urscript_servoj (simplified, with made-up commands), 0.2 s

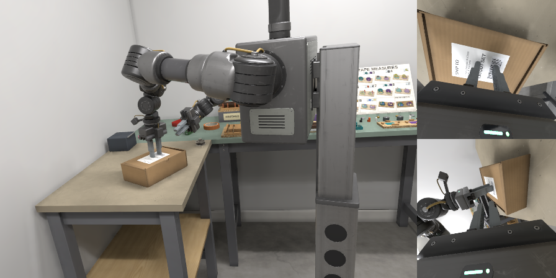R joints 68 57 -92 105 -11 22 -27, 539 -164 1020, 23 92 -30, -8 -29 -95, 12. L joints 100 -10 -119 67 -63 18 -25, 575 -27 966, 5 -1 -100, -25 -97 0, 28. Torso joints 795. Base. Camera -116 934 1365, 40 -87 -30, -92 -39 -10
right: servoj([1.1855, 0.9998, -1.5998, 1.8246, -0.1864, 0.3927, -0.4686])
right: rq_move(227)
left: servoj([1.7462, -0.1781, -2.0816, 1.1708, -1.1039, 0.3179, -0.4296])
left: rq_move(190)
set_torso([0.795])
set_base([0.000, 0.000, 0.0000])

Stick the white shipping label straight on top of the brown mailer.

right: servoj([1.1849, 0.9949, -1.6000, 1.8107, -0.1871, 0.4026, -0.4686])
left: servoj([1.7184, -0.1878, -2.0986, 1.1414, -1.0899, 0.3119, -0.4439])
set_base([0.000, 0.000, -0.0003])
